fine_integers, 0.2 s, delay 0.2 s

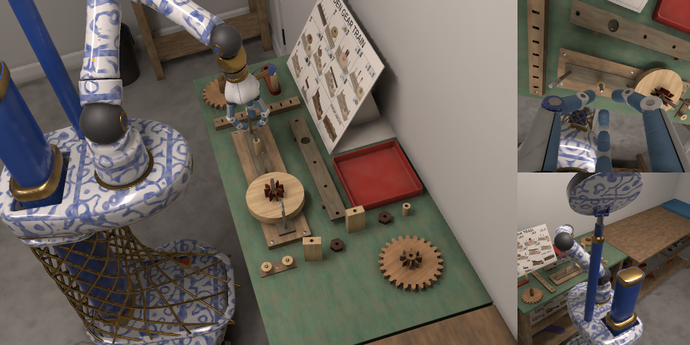R 413 42 995, 10 -4 -99, -8 -100 3, 29, tips 0 -22 146, 19 11 146, -20 11 146. Base. Camera 488 -1096 2092, -5 66 -75, 99 -8 -13
41307,4228,99506,30971,-1262,1564,2902,0,-2245,14613,1936,1088,14603,-1979,1146,14638,0,0,0

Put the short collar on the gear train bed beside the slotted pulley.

41318,4163,99497,30979,-1268,1560,2878,0,-2255,14612,1943,1102,14599,-1984,1162,14634,1252,-6030,511
